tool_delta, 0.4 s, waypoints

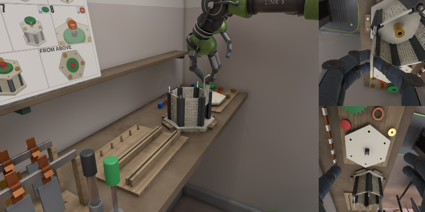R 232 148 981, -7 98 -20, 94 0 -33, 100, tips 0 -59 145, 12 58 147, -12 57 146. L 148 183 701, 23 95 20, -82 8 57, 0, tips 0 9 145, 12 -8 146, -12 -6 146. Base. Camera 351, -1 36 93, 100 3 0

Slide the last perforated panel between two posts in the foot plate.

R500500500500500500501t500501500i500501500m500501500 L518505558500501500500t500493497i500505498m500509496 B500500500
